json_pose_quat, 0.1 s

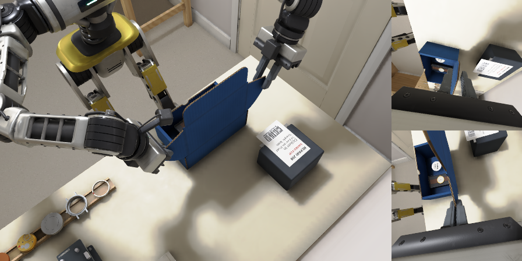R 557 -124 1023, 0 45 -89, 100 0 0, 3. L 557 182 1022, 0 -45 -89, 100 0 0, 20. Camera 887 -253 1682, -43 28 -86, 63 77 -6
{"right": {"position": [0.557, -0.124, 1.023], "rotation": [0.164, -0.687, -0.689, -0.164], "gripper": 0.003}, "left": {"position": [0.557, 0.182, 1.022], "rotation": [0.165, 0.687, 0.689, -0.165], "gripper": 0.020}}

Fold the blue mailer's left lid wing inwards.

{"right": {"position": [0.557, -0.123, 1.023], "rotation": [0.165, -0.687, -0.689, -0.163], "gripper": 0.000}, "left": {"gripper": 0.000}}
